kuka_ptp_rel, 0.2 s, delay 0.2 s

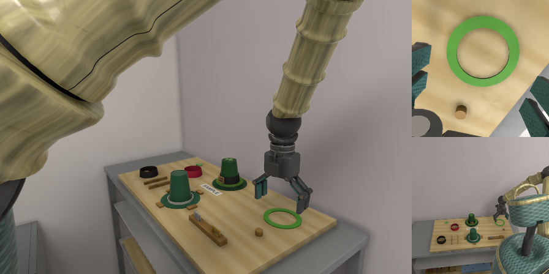R joints 142 39 7 112 -58 -43 46, 659 -411 73, -1 0 -100, -29 -96 0, 112. Torso joints 620. Base. Camera 15 -531 411, 86 47 -22, 47 -88 -3

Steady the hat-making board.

PTP_REL {A1 -2.70, A2 0.07, A3 0.55, A4 -1.16, A5 -1.10, A6 1.36, A7 0.46}
